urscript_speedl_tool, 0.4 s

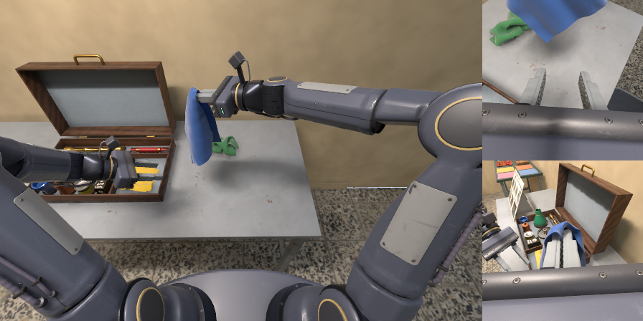R -118 348 494, -89 25 37, 37 -5 93, 2. L -270 562 402, 69 61 38, 48 0 -88, 44. Base. Head 0 52. Camera 801, 0 79 62, 100 0 0

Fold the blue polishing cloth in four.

speedl(in_tool([0.025, -0.041, -0.004, 0.33, -0.13, -0.15]), a=5) # right
rq_move(255) # right
speedl(in_tool([0.000, 0.000, 0.000, 0.00, 0.00, 0.00]), a=5) # left
rq_move(154) # left
set_base([0.000, 0.000, 0.000])
set_head([0.00, 0.00])
